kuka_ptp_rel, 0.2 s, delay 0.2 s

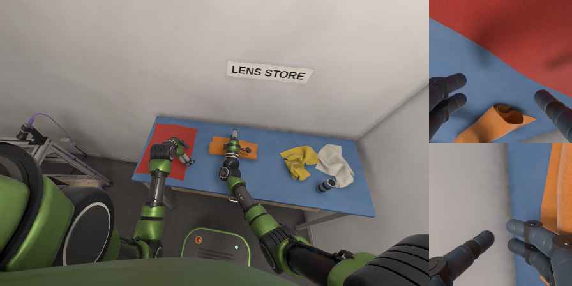R joints -34 5 67 -134 -47 -45, 634 -2 919, 91 1 -42, -42 0 -91, 12, tips 0 -15 145, 12 14 147, -12 14 147. L joints 7 -12 110 6 -52 -151, 494 209 895, 21 -38 -90, 88 48 0, 72, tips 0 45 146, 12 -44 147, -12 -44 146. Torso joints 720. Base. Camera 100 12 1710, 51 9 -86, 17 -99 0

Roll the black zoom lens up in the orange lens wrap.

R: PTP_REL {A1 0.08, A2 -0.04, A3 0.10, A4 -0.03, A5 0.10, A6 0.01}
L: GRIP(71.8)
